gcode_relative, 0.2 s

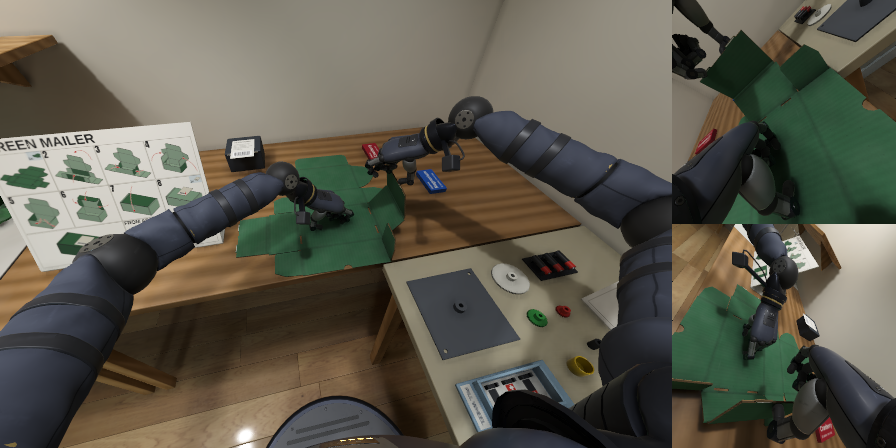R 591 -238 138, 21 2 -98, 44 89 11, 31, tips 17 15 108, 16 79 109, 6 44 75, -10 40 66, -21 39 59. L 585 -90 0, 8 -1 -100, -13 99 -2, 31, tips 15 -15 108, 15 -80 109, 6 -44 74, -10 -40 66, -22 -39 60. Base. Head -11 47. Camera 125 -14 515, 67 -13 -73, -19 -98 0

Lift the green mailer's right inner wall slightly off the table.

T1 G91 G1 X-0.3 Y-33.8 Z-12.6 A0.5 B2.0 C0.1 S30.4
T2 G91 G1 X0.0 Y0.0 Z0.0 A0.0 B0.0 C0.0 S32.7
